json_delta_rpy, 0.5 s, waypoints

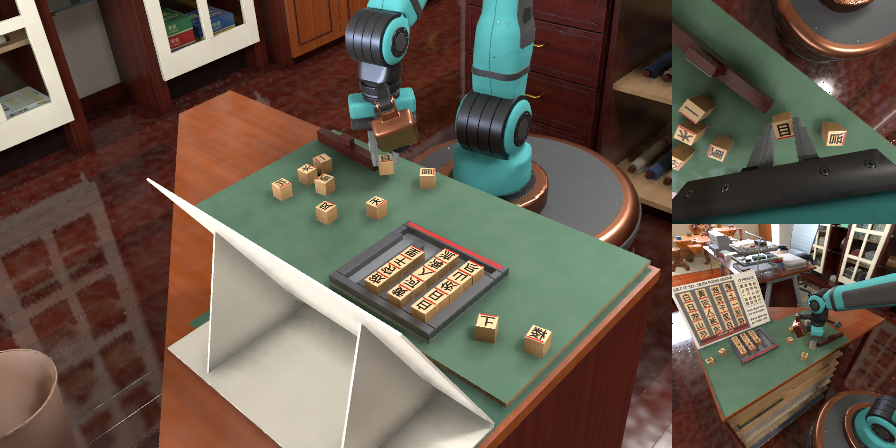R 442 151 762, 0 0 -100, -89 47 0, 25. Camera 1037 1113 1430, -36 -73 -58, -86 51 -9

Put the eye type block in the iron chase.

{"arm": {"position": {"x": 15.1, "y": 39.9, "z": 43.9}, "rotation": {"roll": 0.0, "pitch": -0.2, "yaw": 22.1}, "grip": 0.00}}
